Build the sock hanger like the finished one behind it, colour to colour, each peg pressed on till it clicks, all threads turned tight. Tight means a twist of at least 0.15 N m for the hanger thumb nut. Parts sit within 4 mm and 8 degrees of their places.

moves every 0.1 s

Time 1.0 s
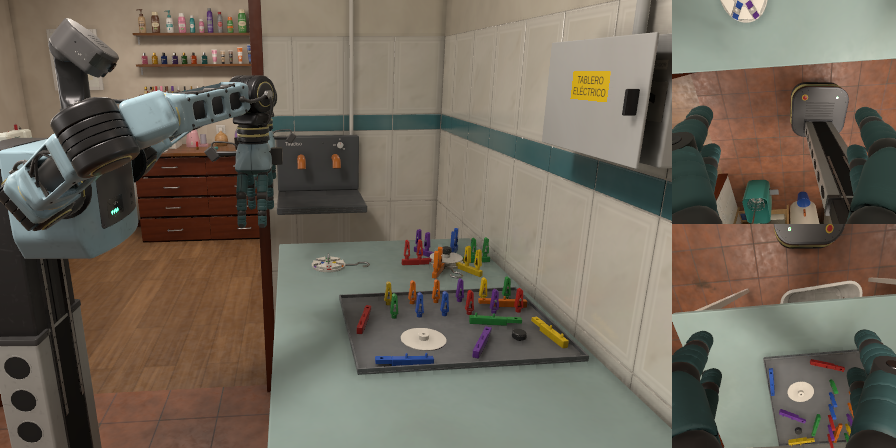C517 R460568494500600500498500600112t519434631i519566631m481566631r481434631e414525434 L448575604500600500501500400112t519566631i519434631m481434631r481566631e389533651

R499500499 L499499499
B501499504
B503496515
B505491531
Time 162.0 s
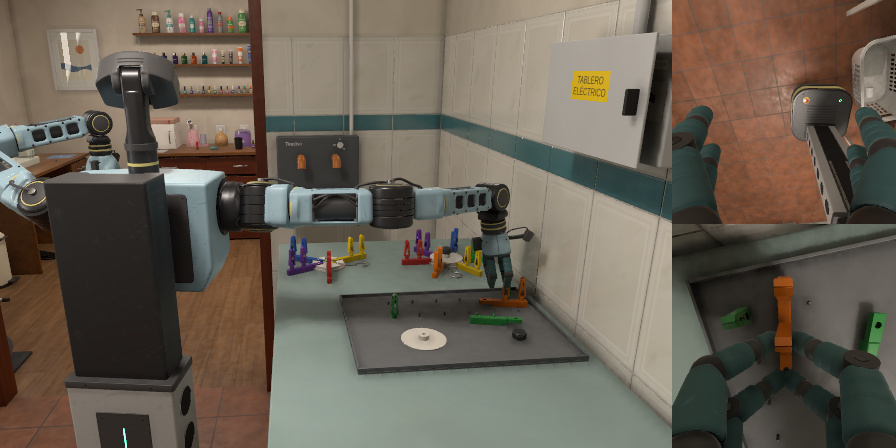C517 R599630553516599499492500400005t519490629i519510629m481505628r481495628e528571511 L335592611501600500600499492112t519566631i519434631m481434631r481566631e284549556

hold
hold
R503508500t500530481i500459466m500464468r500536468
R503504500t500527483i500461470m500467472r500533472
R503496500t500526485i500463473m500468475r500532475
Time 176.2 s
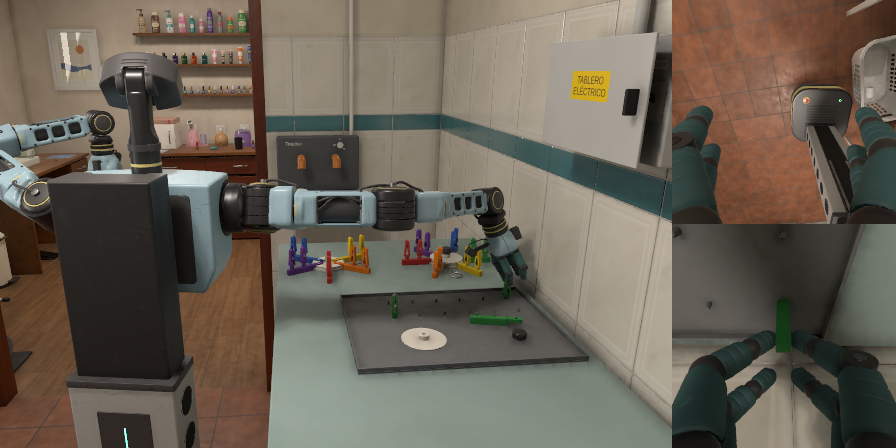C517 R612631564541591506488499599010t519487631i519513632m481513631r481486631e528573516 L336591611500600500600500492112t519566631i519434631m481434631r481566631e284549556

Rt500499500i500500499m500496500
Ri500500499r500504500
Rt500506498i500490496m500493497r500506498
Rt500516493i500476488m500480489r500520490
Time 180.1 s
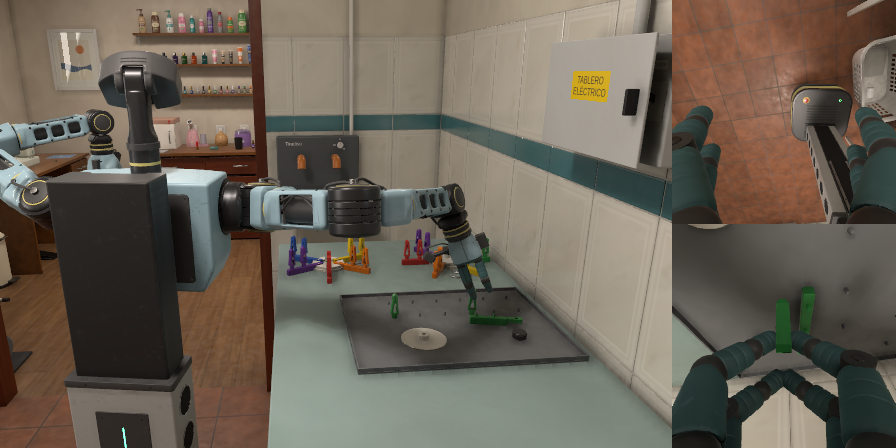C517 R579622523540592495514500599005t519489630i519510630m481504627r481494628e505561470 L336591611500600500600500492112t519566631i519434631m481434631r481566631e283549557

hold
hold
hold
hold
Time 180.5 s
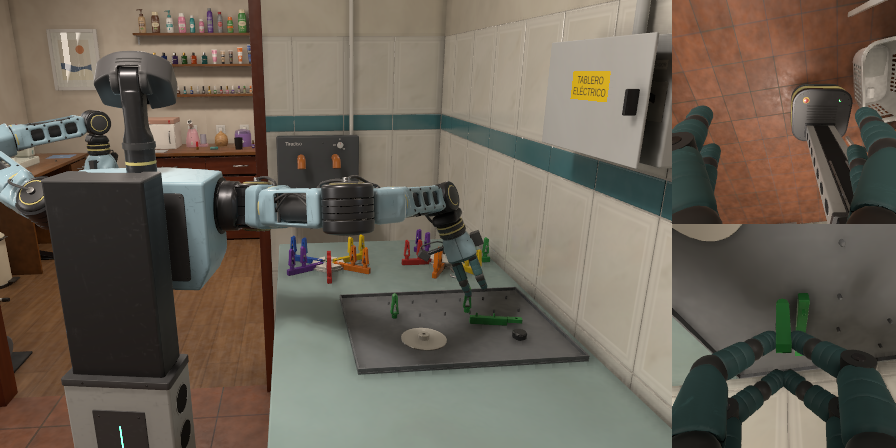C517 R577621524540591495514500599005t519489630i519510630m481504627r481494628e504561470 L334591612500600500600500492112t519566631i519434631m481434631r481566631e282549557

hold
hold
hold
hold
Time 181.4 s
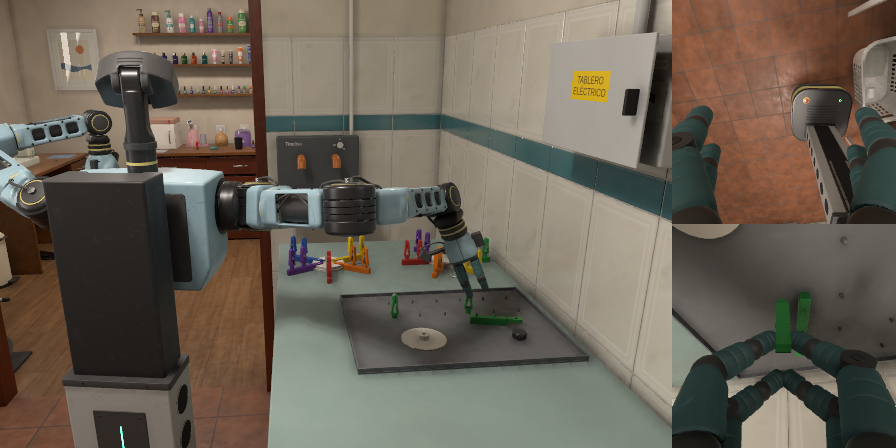C517 R577621523540592495514500599005t519489630i519510630m481504627r481494628e504561470 L334591612500600500600500492112t519566631i519434631m481434631r481566631e282549557

R506501506t500531479i500455459m500464467r500537467
R512503511501499499500i500455458
R517505515501498499500t499531479r500537466
R516506514
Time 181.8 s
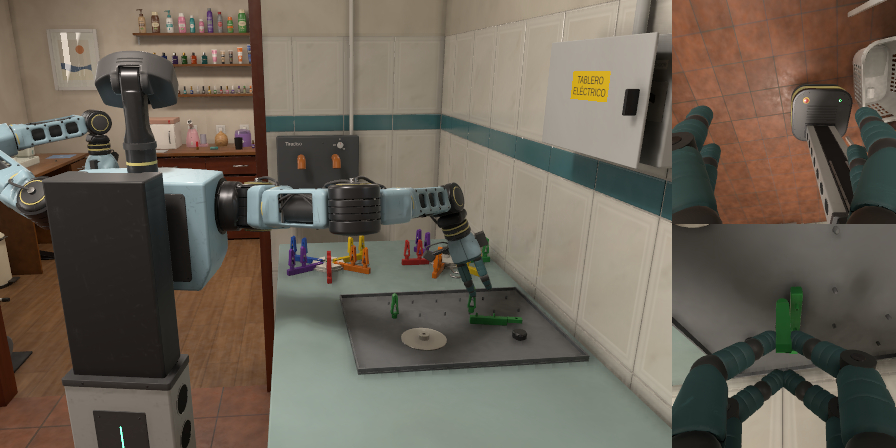C517 R581622526540591495513499599005t519489630i519510630m481504627r481495628e507562473 L334591612500600500600500492112t519566631i519434631m481434631r481566631e282549557

R512508511501499499500
R506509506
R503509502
R501510500
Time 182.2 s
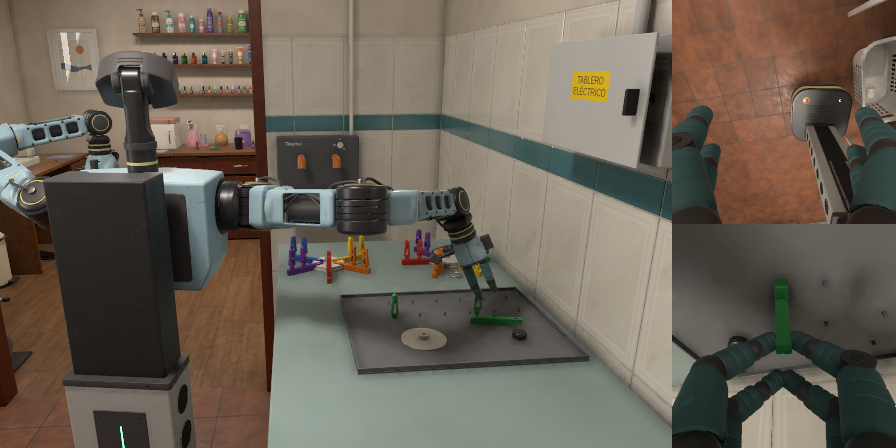C517 R584625529541591496512499599005t518489629i519510630m481504627r481495628e510563476 L334591612500600500600500492112t519566631i519434631m481434631r481566631e282549557

R501512499
R502514499
R503516499
R503515498
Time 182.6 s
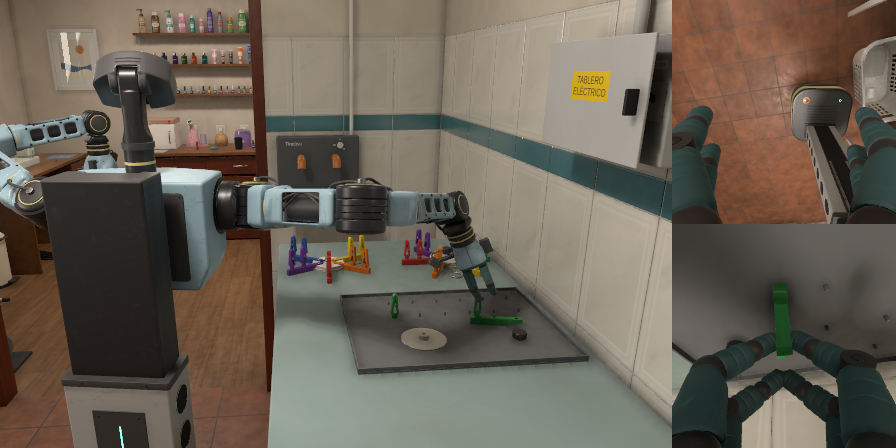C517 R584627530541591497512498599004t518490629i519510630m481504627r481495628e511563477 L333592612500600500600500492112t519566631i519434631m481434631r481566631e282549557

R503515498t501531479i500455460
hold
hold
hold
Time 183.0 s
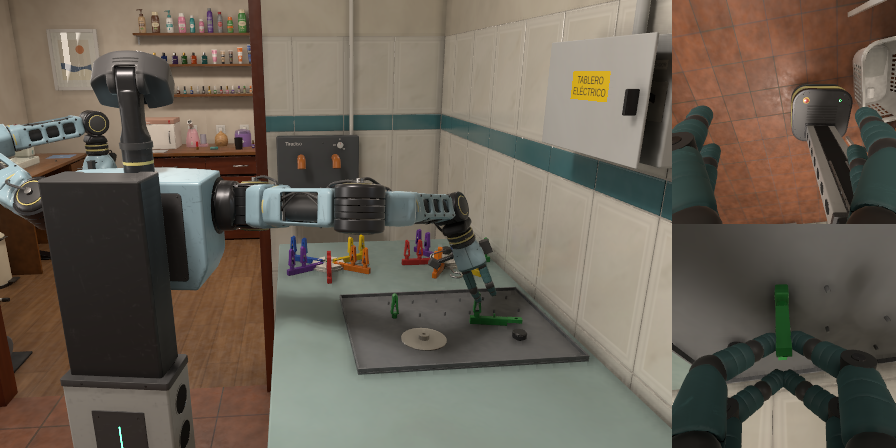C517 R584627529541591497512498599004t518490629i519510630m481504627r481495628e511563477 L333592612501600500600499492112t519566631i519434631m481434631r481566631e282549558

hold
hold
R504511500t501524486i500463473m500470477r500530477
R504509500t500509496i500485493m500489494r500512494
R504507500t500499500i500501500m500501500r500499500
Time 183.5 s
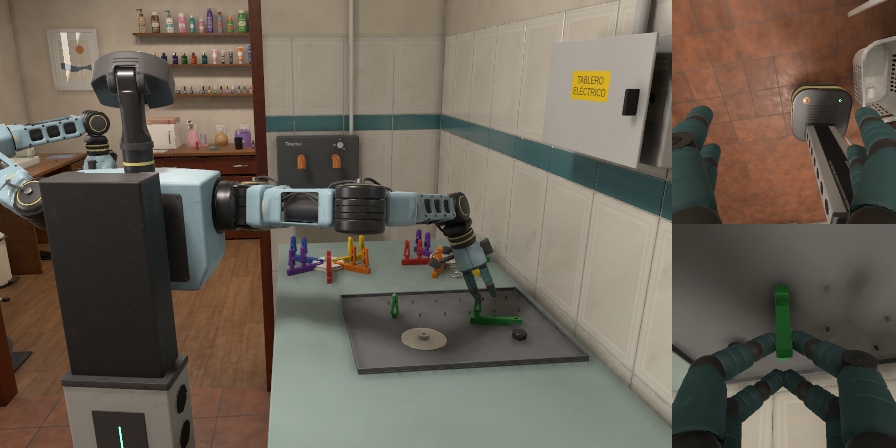C517 R584628529541591497512498599006t517489629i519511630m481505628r481494628e511563477 L333592612500600500600500492112t519566631i519434631m481434631r481566631e282549558

R503503500t500497500i500503500m500503500r500497500
R503497500t500495500i500504500m500504500r500495500
R500488499500499500500t501492501i500508500m500510501r500491501
R497481500498495501500t501492502m500511502r500490502e499498499
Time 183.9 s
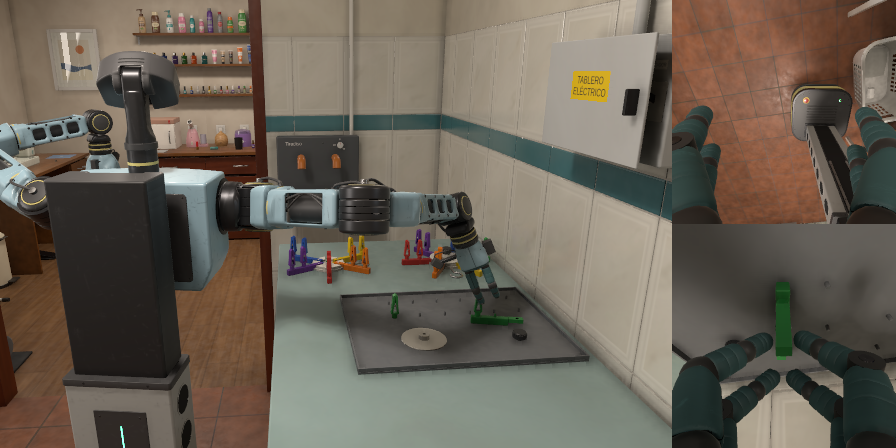C517 R585627529540591497511499599019t518482629i519517631m481512629r481487629e511563477 L334591612500600500600500492112t519566631i519434631m481434631r481566631e282549557

R494476501495489502500t501496502m500510503r500492502e499498499
R491476504491478504500r500495501e500495501
R486478507487467507500m500504501r500497501e500493502
R478485510483455509500e500494502
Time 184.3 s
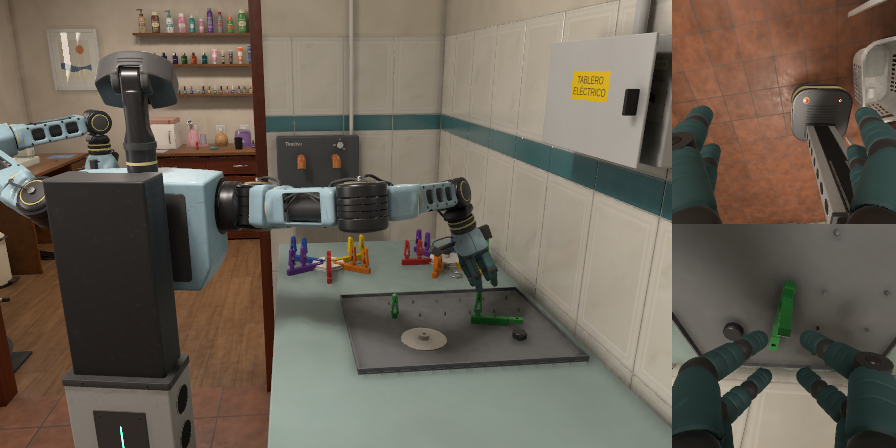C517 R582620531536593497485509598025t519480631i519521631m481519631r481481631e510562477 L334591612500600500600500492112t519566631i519434631m481434631r481566631e282549557

R471491511480445511500e501494503
R465497512480438512500r500499500e500496501
R461500511481434513500e499498499
R459502509483432513500e498498498
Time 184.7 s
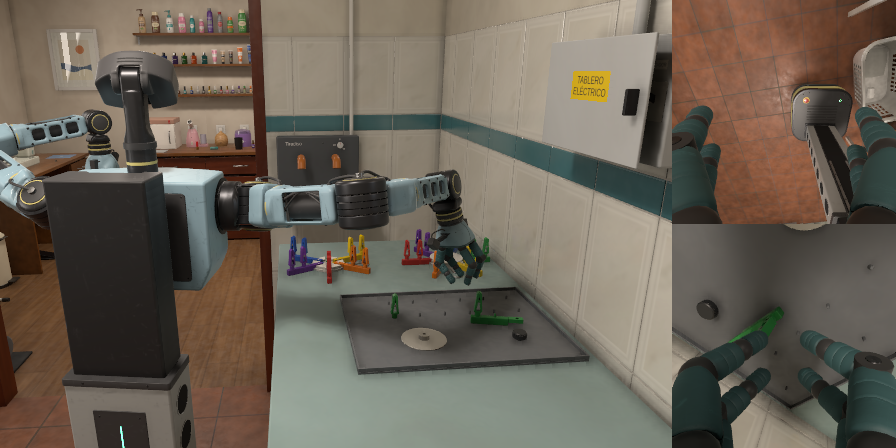C517 R571619536525597497425521562025t519480631i519521631m481520631r481480631e510560477 L334591612500600500600500492112t519566631i519434631m481434631r481566631e282549557

R457502508485432513500e497500496
R456502506487431513500e496499495
R455501504489431513500e495501493
R456501501492430513500e495503493
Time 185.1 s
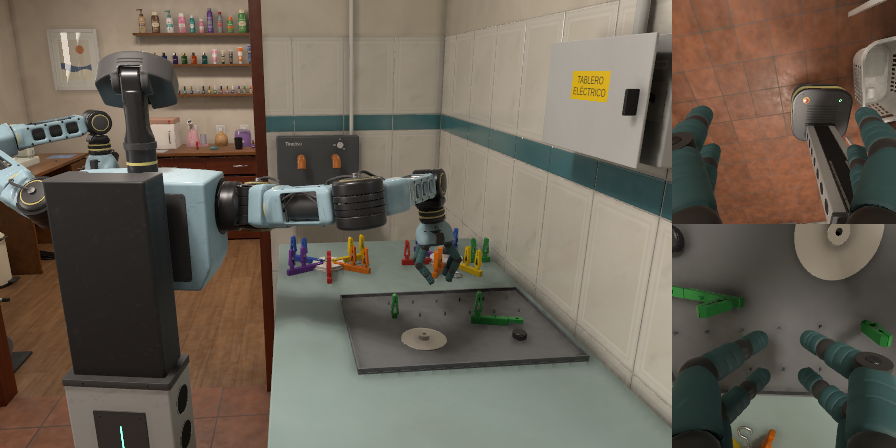C517 R556619538513599497401512489025t519480631i519521631m481520631r481480631e509560475 L334591612500600500600500492112t519566631i519434631m481434631r481566631e282549557

R456500499494430514500e494502492
R457500497496430514500e493504490
R458499496498430513500e494506492
R461499494500431513500e493508490
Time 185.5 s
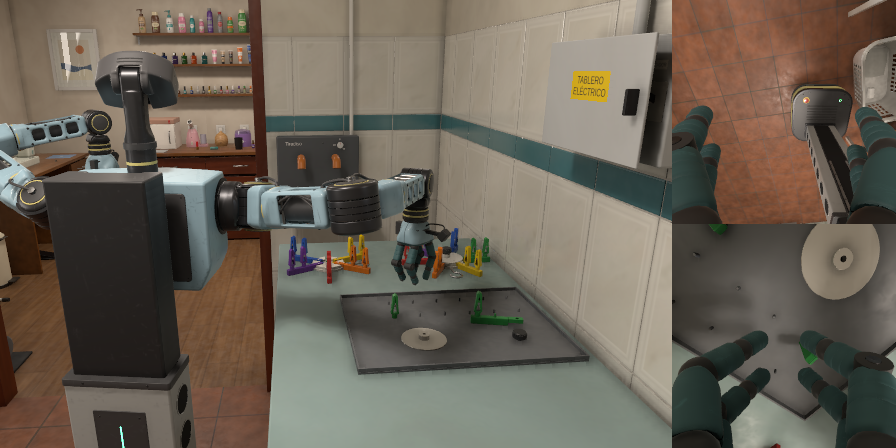C517 R542619538500600498438498421025t519480631i519521631m481520631r481480631e507561472 L334591612500600500600500492112t519566631i519434631m481434631r481566631e282549557

R464500494502434513500e494509491
R470503494504443511500e494508492
R476504495504453510500e496508494
R484506496504467507500
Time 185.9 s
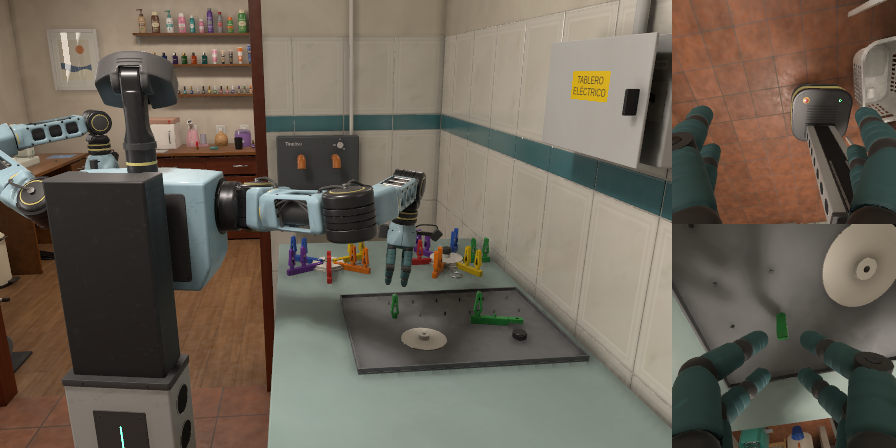C517 R533620537489599498497497400025t519480631i519521631m481520631r481480631e505564470 L334591612500600500600500492112t519566631i519434631m481434631r481566631e282549557

R490506497503479505500
R495504498502489503500
hold
R499501499500498500500
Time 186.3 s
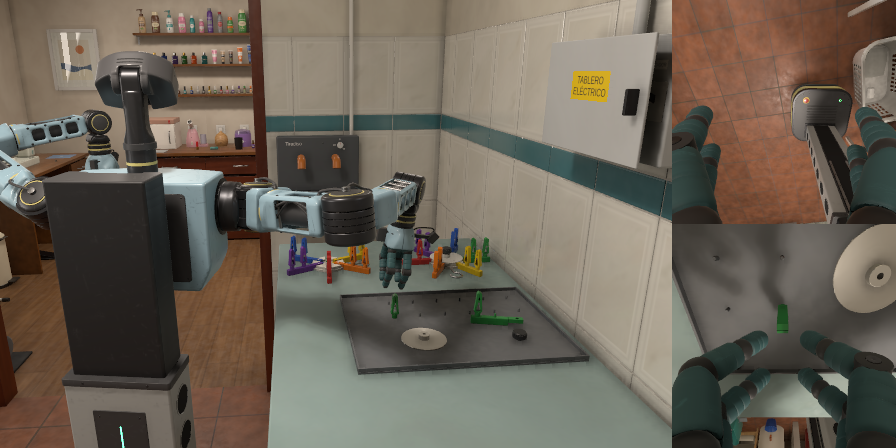C517 R531621536486599498511500401025t519480631i519521631m481520631r481480631e504565469 L334591612500600500600500492112t519566631i519434631m481434631r481566631e282549557

R499500499
hold
hold
R499503499
R497508499
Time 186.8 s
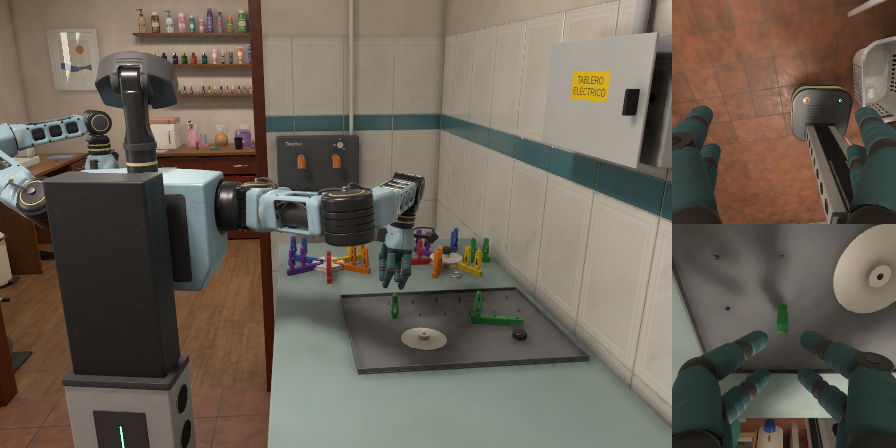C517 R531622536486599498511499401025t519480631i519521631m481520631r481480631e504565469 L334591612500600500600500492112t519566631i519434631m481434631r481566631e282549557

R496514499
R495519499
R495521499
R495520499t500505500i500496500m500496500r500504500
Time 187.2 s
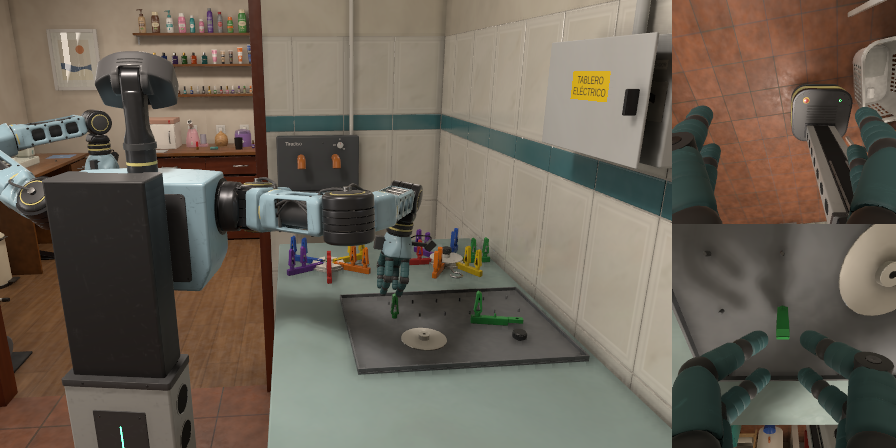C517 R530627536486599498511499401025t519480631i519521631m481520631r481480631e504565469 L334591612500600500600500492112t519566631i519434631m481434631r481566631e282549557

R496516499
R497511499t500505500m500496500r500504500
R499506499t500505500i500496500m500496500r500504500
Rt500505500i500496500m500496500r500504500
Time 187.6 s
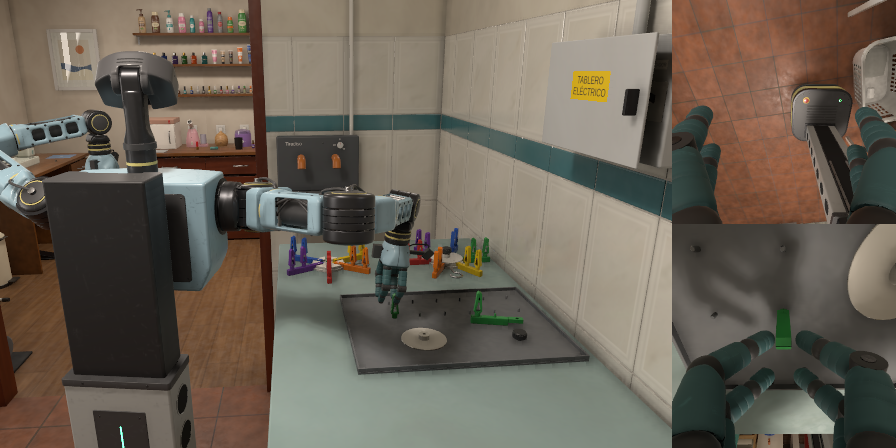C517 R529632536486599498511499401015t519486631i519517631m481516631r481484631e504565469 L334591612500600500600500492112t519566631i519434631m481434631r481566631e282549557

Rt500505500i500496500m500496500r500504500
Rt500503500i500496500m500496500r500504500
R499500499t500501500i500499500m500499500r500501500
Rt500510496i500485494m500487494r500514494
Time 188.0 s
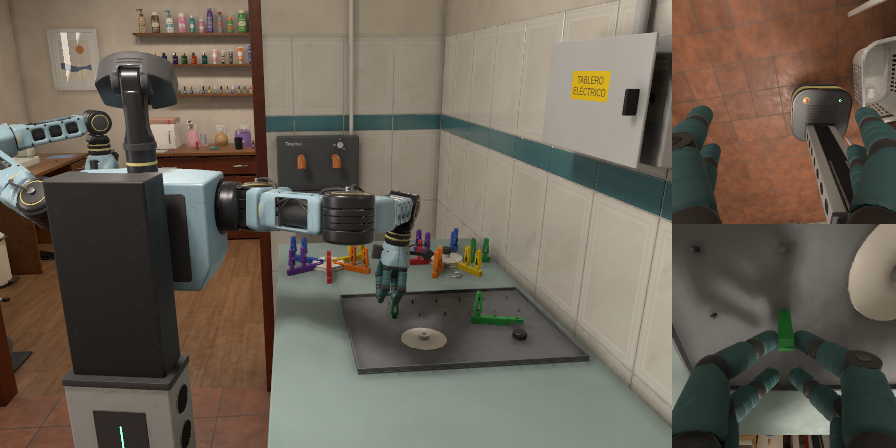C517 R529632536486599498511499401010t519489631i519515631m481512631r481488631e504565469 L334591612500600500600500492112t519566631i519434631m481434631r481566631e282549557

Rt500519490i500472485m500474485r500526485
Rt500524485i500464476m500468478r500532478
Ri500466478m500474482r500526482
Ri500464476m500473481r500527481
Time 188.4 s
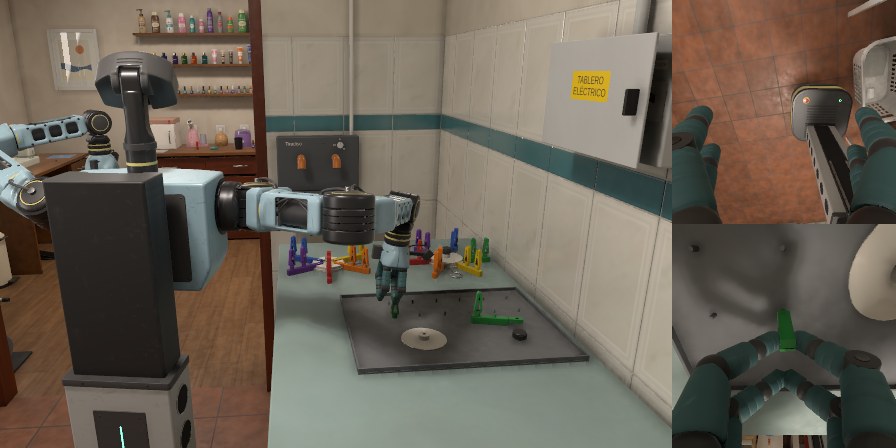C517 R528632536486599498511499401005t519492630i519513631m481505628r481495628e504565469 L334591612500600500600500492112t519566631i519434631m481434631r481566631e282549557

Rt500522487
Rm500472481
R500498499
R500494499e499503498
R500487499500503499500
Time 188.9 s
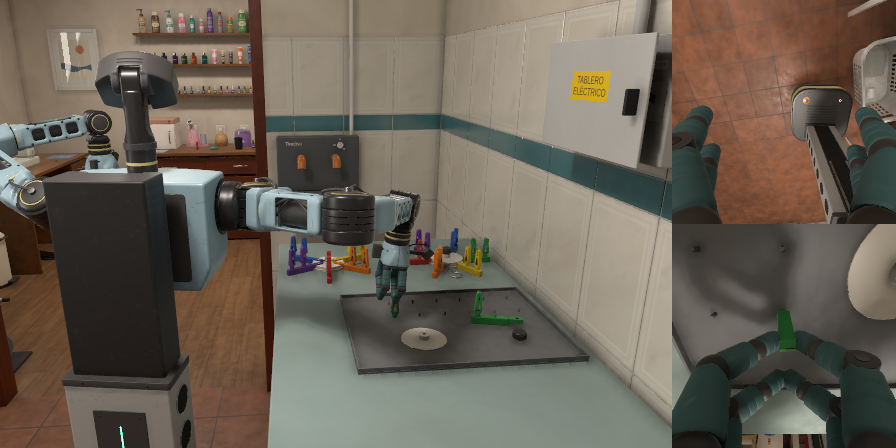C517 R529631536486599498511499401005t519492630i519513631m481505628r481495628e504565469 L334591612500600500600500492112t519566631i519434631m481434631r481566631e282549557

R499477500499508498500
R500466502498518497500
R502456503497530495500e498492499
R508453504496543494500e501490503
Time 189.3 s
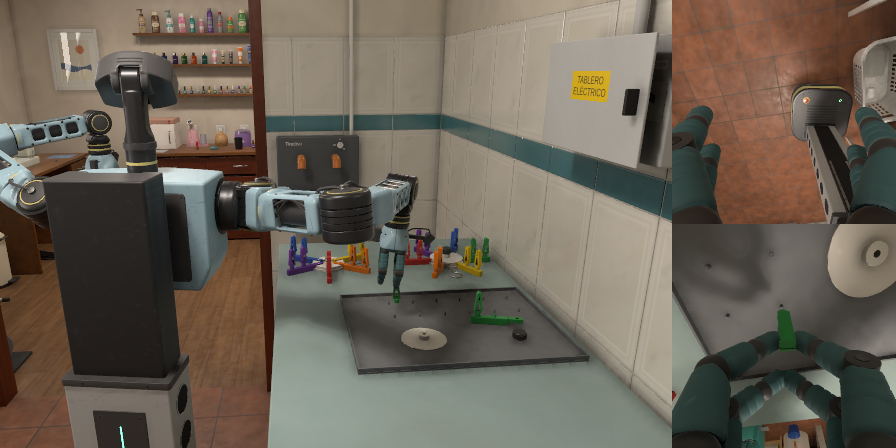C517 R529620537490599498488497401005t519492630i519513631m481505628r481495628e503564468 L334591612500600500600500492112t519566631i519434631m481434631r481566631e282549557

R516456505496555493500e504488507
R526465504497563493500e506486510
R537477502497568493500e507486511
R546488499498569493500t500522488i500463475e508487512
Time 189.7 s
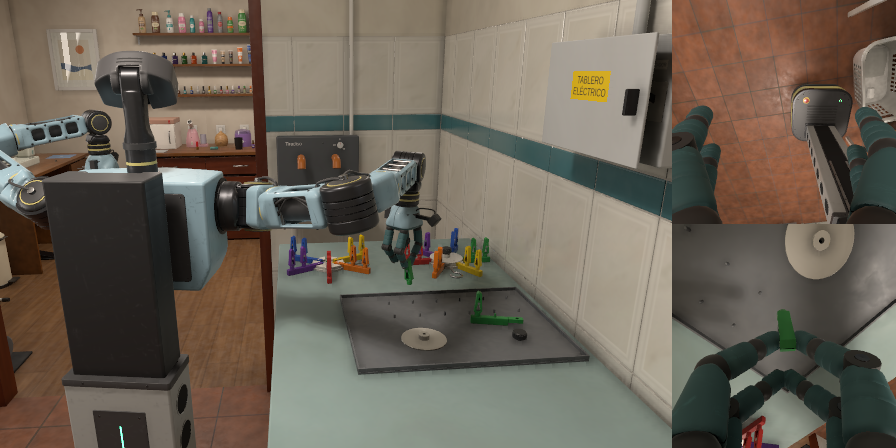C517 R538609538497600499427497432005t519492630i519513631m481505628r481495628e505560471 L334591612500600500600500492112t519566631i519434631m481434631r481566631e282549557

R551495497499570493500e509488514
R554498494500570493500e510491515
R556499492501571494500e510493515
R557499489502570494500e511495516
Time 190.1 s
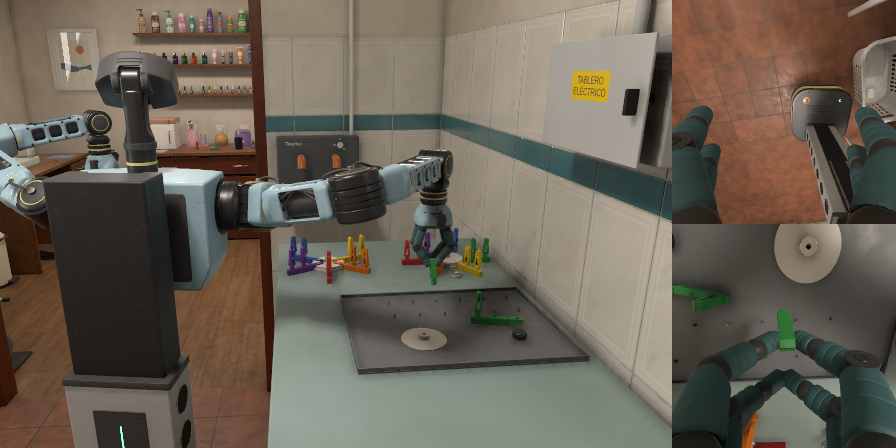C517 R556609536502600499400502504005t519491630i519513631m481505628r481495628e508556476 L334591612500600500600500492112t519566631i519434631m481434631r481566631e282549557

R557499487503570493500e511497516
R556499485504570493500
R555499483504571493500
R552499481505570493500
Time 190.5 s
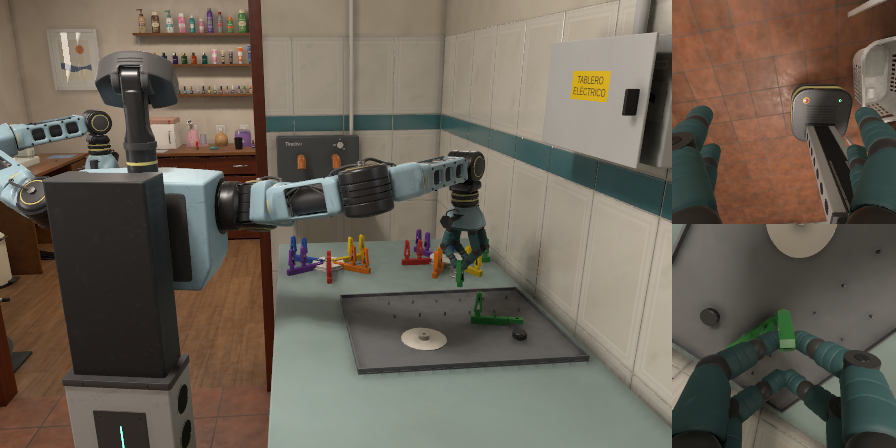C517 R574608531507600499433506574005t519491630i519513631m481505628r481495628e512555481 L334591612500600500600500492112t519566631i519434631m481434631r481566631e282549557

R550501480506568494500
R544506481506561494500e509505515
R536515483506552495500
R527523486505540495500
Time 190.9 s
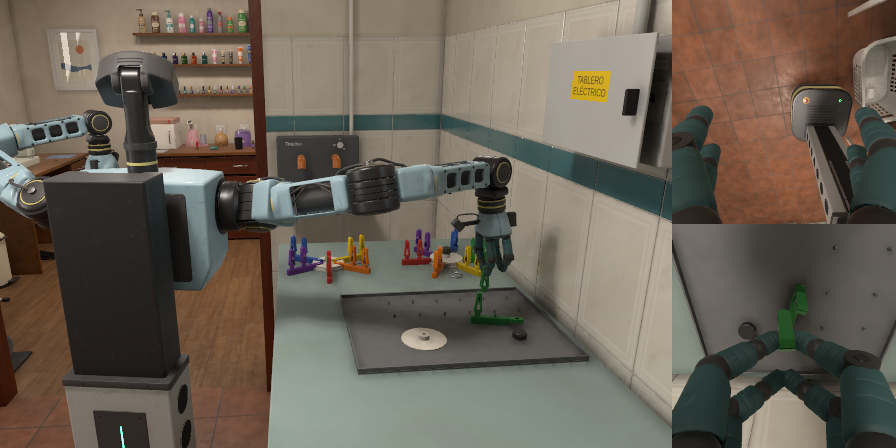C517 R588611525511599499494502600005t519491630i519513631m481505628r481495628e516556487 L334591612500600500600500492112t519566631i519434631m481434631r481566631e282549557

R517528490503527496500
R510528494502516497500
R504524497
R501517498
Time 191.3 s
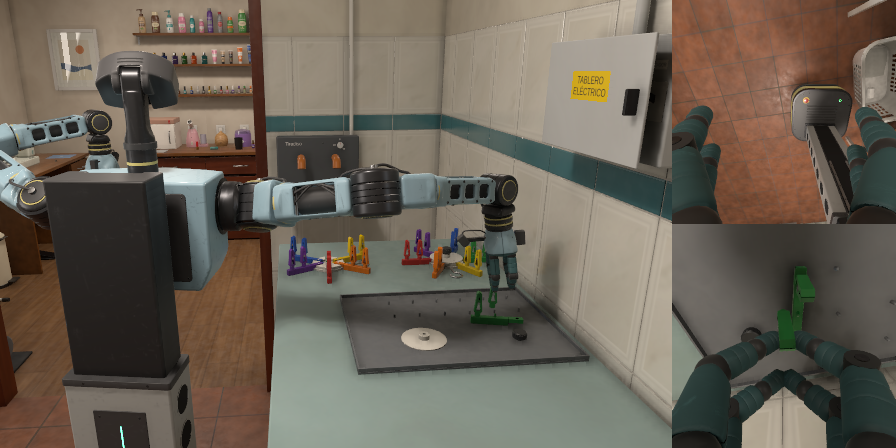C517 R592620524514599499513500599005t519491630i519513631m481505628r481495628e517559488 L334591612500600500600500492112t519566631i519434631m481434631r481566631e282549557

hold
R499503499500500500500
hold
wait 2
R501501501501500500500t500529481i500456462m500465469r500535469
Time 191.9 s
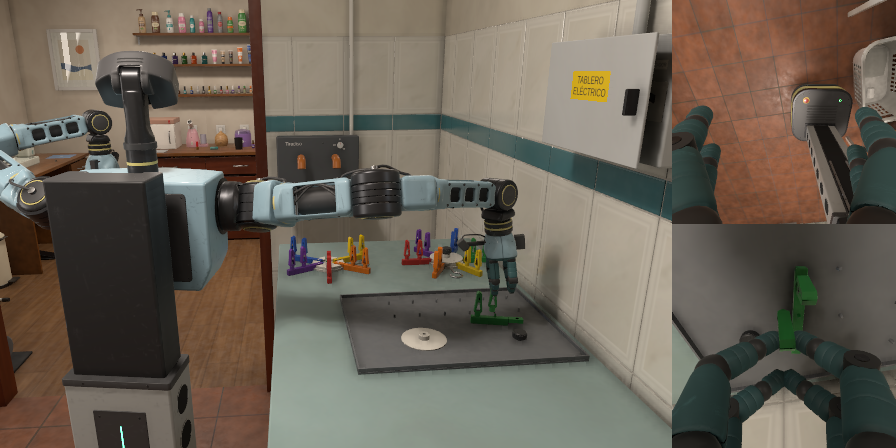C517 R592622524514599499513500599005t519491630i519513631m481505628r481495628e517559488 L334591612500600500600500492112t519566631i519434631m481434631r481566631e282549557

R503503504502501500500t500530480i500454459m500463467r500537467
R506505507504502500500t500530479i500454458m500463466r500537466
R508508509505502500500
R506509508
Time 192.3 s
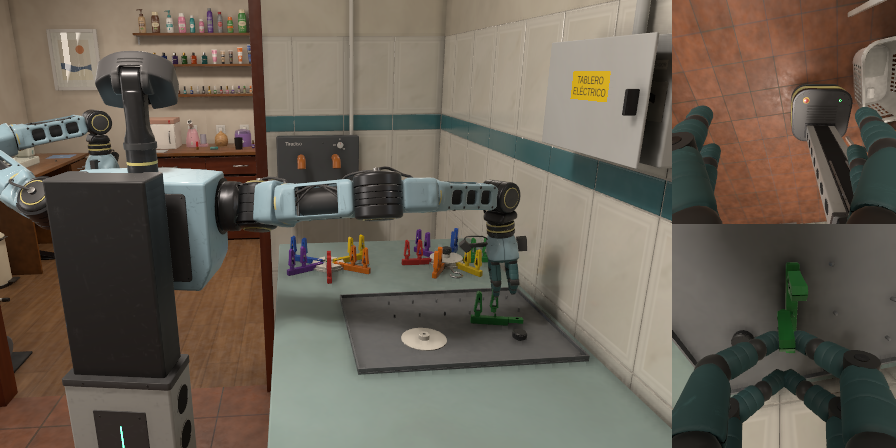C517 R594624526514599502514496599005t519492630i519512630m481504628r481495628e518561490 L334591612500600500600500492112t519566631i519434631m481434631r481566631e282549557

R504509505503501500500
R502509501
R500509500
R500510499
